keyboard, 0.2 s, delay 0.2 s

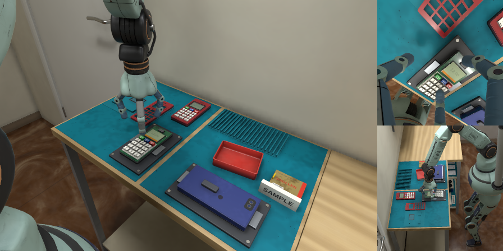R -115 404 547, 0 100 0, 94 0 -34, 87, tips 0 -56 147, 42 24 147, -43 25 147. Base. Camera 471, 2 61 79, 100 -4 0

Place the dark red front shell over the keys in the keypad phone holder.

> a1 f1 w17 q12 x12 thumb 0 -2 0 index -5 -3 -1 middle 4 -2 -1
